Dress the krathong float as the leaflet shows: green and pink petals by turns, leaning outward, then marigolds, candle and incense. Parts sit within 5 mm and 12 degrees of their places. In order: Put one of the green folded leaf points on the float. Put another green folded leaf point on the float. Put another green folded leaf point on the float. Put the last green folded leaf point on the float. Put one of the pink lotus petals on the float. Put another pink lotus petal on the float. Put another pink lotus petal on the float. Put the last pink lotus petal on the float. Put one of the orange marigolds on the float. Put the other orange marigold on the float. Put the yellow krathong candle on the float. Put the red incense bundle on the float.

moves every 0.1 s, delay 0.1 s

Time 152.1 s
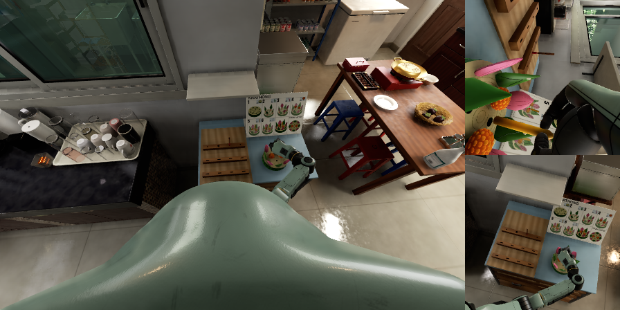C560 R573700392519554582405490529001t523541628i525568630m508554576r486551568e533648281

R500505499
R500506500
R500506500t500505497i501494497
R500500500
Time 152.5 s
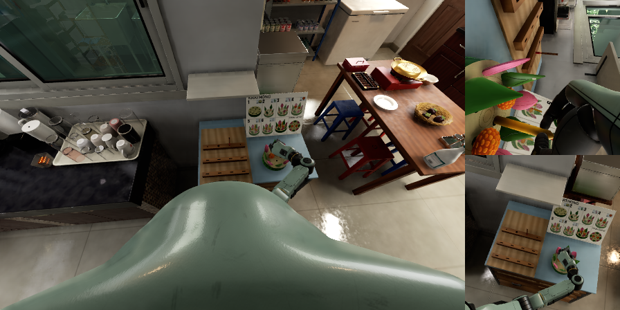C560 R573702392520554582405490529001t523541628i525568630m508554576r486551568e533648281

hold
R500499500
hold
hold
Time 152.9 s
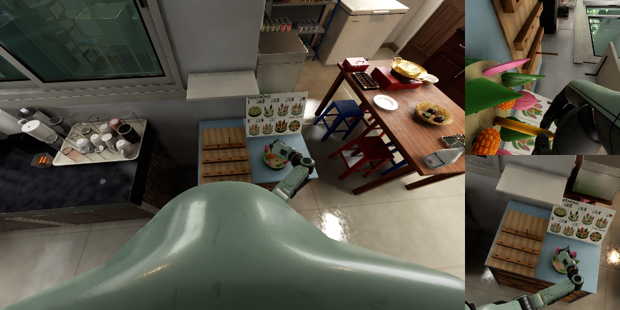C560 R573702392520555582405490529001t522541628i525567630m508554576r486551568e533648281

hold
R500495500
R500492501
R499494500
